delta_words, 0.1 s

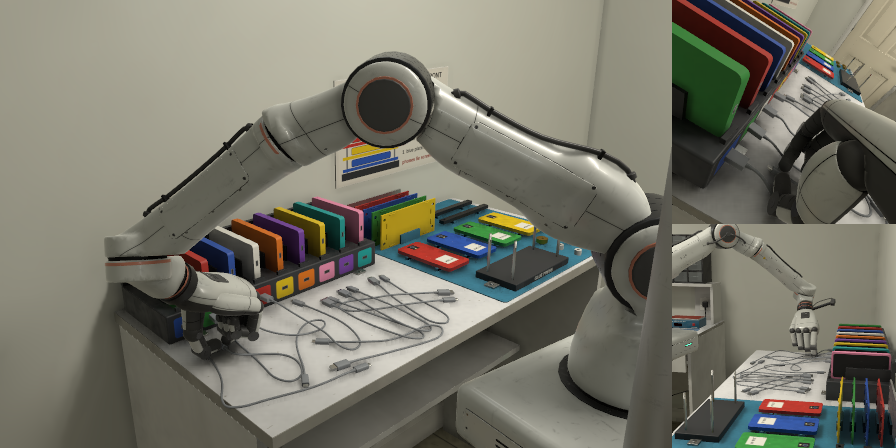R -204 570 962, -1 99 17, 72 -11 69, 0, tips 25 52 154, 27 77 158, 9 63 93, -14 60 83, -31 58 75. Base. Camera 572, -1 34 94, 100 2 0

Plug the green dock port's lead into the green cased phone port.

R down 2 open 4t499495500i498509498m500499508r500498507l501498506 B500500500
